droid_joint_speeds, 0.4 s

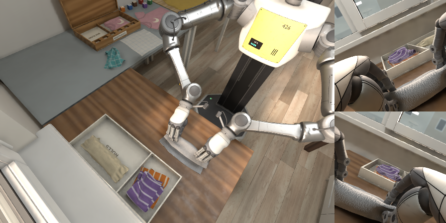R joints 76 44 -105 95 2 -47 127, 753 -72 41, 34 23 -91, 94 0 35, 7, tips 17 43 133, 24 65 136, 7 66 135, -11 61 132. L joints 60 40 -82 95 4 -53 104, 752 55 40, 34 -22 -91, -94 0 -35, 8, tips 17 -42 132, 25 -65 135, 7 -67 135, -11 -62 132. Torso joints 680. Base. Camera 1078 76 774, -46 -32 -83, -64 77 6

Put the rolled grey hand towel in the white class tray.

[0.36, 0.01, -0.18, 0.00, 0.75, 0.28, -0.24, 1.00, 0.000, 0.003, -0.001, 0.000, 0.000, 0.000, 0.000, 0.000, 0.000, 0.000, 0.000, 0.000, 0.31, 0.05, -0.07, 0.01, 0.75, 0.01, -0.24, 1.00, 0.000, 0.000, 0.000, 0.000, 0.000, 0.000, 0.002, 0.002, 0.000, 0.000, 0.000, 0.000, 0.001, 0.000, 0.000, 0.000]
